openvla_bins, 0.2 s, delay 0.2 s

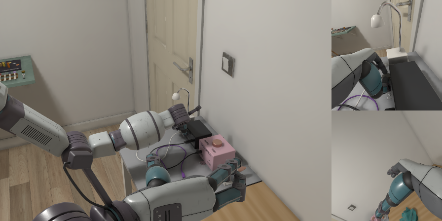R 46 93 584, 21 -26 94, 98 8 -20, 119, tips 21 -14 152, 30 130 154, 6 130 155. L 80 107 1684, 32 68 66, 53 45 -72, 1, tips 23 -43 133, 27 -73 137, 9 -56 78. Base. Camera 994, -1 -86 -51

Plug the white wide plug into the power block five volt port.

128 128 128 128 128 128 255 128 128 128 128 128 128 128 128 128 129 128 128 128 128 127 0 128 128 128 128 128 128 128 128 128 128 128 128
